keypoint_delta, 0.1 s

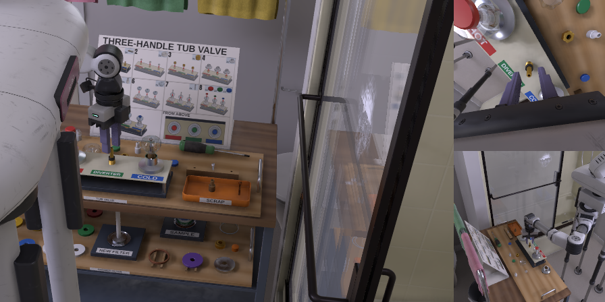R -242 737 1214, 0 100 -1, 43 1 90, 31. Base. Camera 1700, 3 52 85, 100 -7 0

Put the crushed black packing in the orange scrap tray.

R500522500 B500500500
